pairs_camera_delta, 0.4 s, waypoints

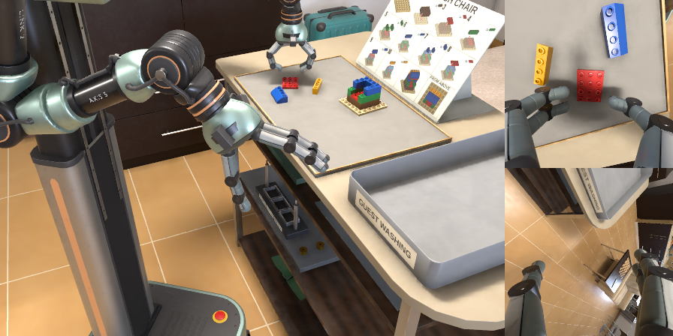R 41 22 766, 63 71 30, 75 -46 -48, 126, tips 0 -75 146, 12 74 147, -12 74 147. L 114 -292 1512, 3 81 59, -100 0 6, 51, tips 0 34 132, 12 -33 133, -12 -33 133. Base. Camera 712, -3 -81 -59

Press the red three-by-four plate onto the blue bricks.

R: position x=+0 y=+0 z=+0 index index_x=+0 index_y=+0 index_z=+0 middle middle_x=+0 middle_y=+0 middle_z=+0 | L: position x=+0 y=+8 z=+7 rotation rx=+0.0 ry=+0.0 rz=+0.1 grip=-1 thumb thumb_x=+0 thumb_y=+0 thumb_z=+0 index index_x=+0 index_y=+0 index_z=+0 middle middle_x=+0 middle_y=+0 middle_z=+0 | base forward=+0 left=+0 turn_left=+0.0
